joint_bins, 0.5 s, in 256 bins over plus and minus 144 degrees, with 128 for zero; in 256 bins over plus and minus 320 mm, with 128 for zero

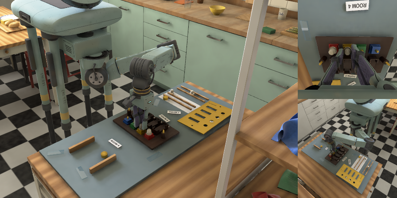R joints -54 107 70 117 66 100 22, 618 -54 69, 0 0 -100, -100 -1 0, 22. Torso joints 567. Base. Camera 1330 -679 770, -62 58 -53, 67 74 1

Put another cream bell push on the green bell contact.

125 130 125 127 125 130 127 68 128 128 128 128
